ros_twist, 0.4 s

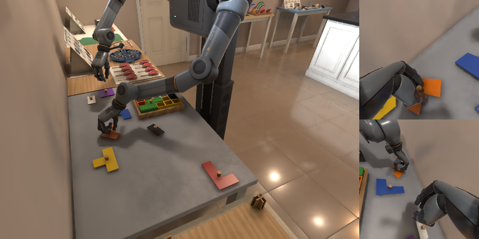R 452 -302 163, 0 0 -100, 87 50 0, 15, tips 16 31 123, 25 62 125, 6 62 125, -13 40 67. L 570 -39 29, 2 -1 -100, -96 28 -2, 18, tips 17 -29 124, 25 -63 125, 6 -64 124, -13 -40 67. Base. Camera 801 772 674, -50 -62 -61, -77 63 0

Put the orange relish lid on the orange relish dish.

right_twist: {linear: {x: 0.000, y: 0.000, z: 0.000}, angular: {x: 0.00, y: 0.00, z: 0.00}}
right_gripper: {position: 0.015}
right_thumb: {thumb_x: 0.000, thumb_y: 0.000, thumb_z: 0.000}
right_index: {index_x: 0.000, index_y: 0.000, index_z: 0.000}
right_middle: {middle_x: 0.000, middle_y: 0.000, middle_z: 0.000}
right_ring: {ring_x: 0.000, ring_y: 0.000, ring_z: 0.000}
left_twist: {linear: {x: 0.000, y: 0.000, z: 0.000}, angular: {x: 0.00, y: 0.00, z: 0.00}}
left_gripper: {position: 0.005}
left_thumb: {thumb_x: 0.000, thumb_y: -0.009, thumb_z: 0.000}
left_index: {index_x: -0.002, index_y: 0.018, index_z: 0.002}
left_middle: {middle_x: 0.000, middle_y: 0.014, middle_z: 0.001}
left_ring: {ring_x: 0.000, ring_y: 0.000, ring_z: 0.000}
cmd_vel: {linear: {x: 0.000, y: 0.000}, angular: {z: 0.000}}
